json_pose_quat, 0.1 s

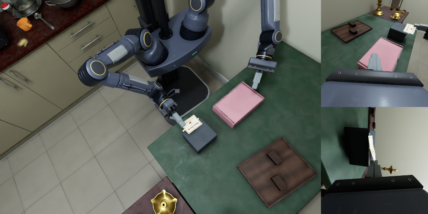R 520 -268 95, 99 6 -14, 13 16 98, 0. L 575 102 116, 50 -73 -47, -83 -56 0, 0. Base. Camera 794 -392 931, -44 10 -89, 54 82 -18
{"right": {"position": [0.520, -0.268, 0.095], "rotation": [0.487, 0.473, 0.587, 0.440], "gripper": 0.000}, "left": {"position": [0.575, 0.102, 0.116], "rotation": [0.240, 0.759, -0.400, 0.453], "gripper": 0.000}, "base": [0.000, 0.000, 0.000]}

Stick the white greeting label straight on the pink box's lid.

{"right": {"position": [0.520, -0.267, 0.098], "rotation": [0.484, 0.477, 0.586, 0.442]}, "left": {"rotation": [0.240, 0.760, -0.400, 0.453]}}
